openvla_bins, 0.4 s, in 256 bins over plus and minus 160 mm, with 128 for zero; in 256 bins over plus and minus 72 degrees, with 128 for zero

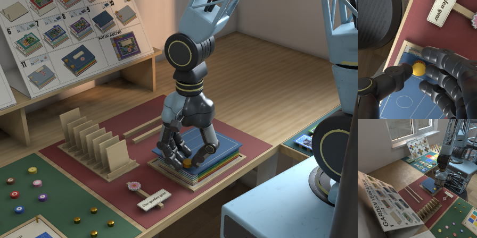R 23 90 1187, 0 86 50, -93 -19 33, 19, tips 0 -19 175, 30 14 177, 0 23 179, -30 14 177. Camera 747, 0 -86 -50

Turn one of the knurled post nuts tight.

127 129 127 128 181 159 6 128 128 129 128 128 128 128 128 128 128 128 128
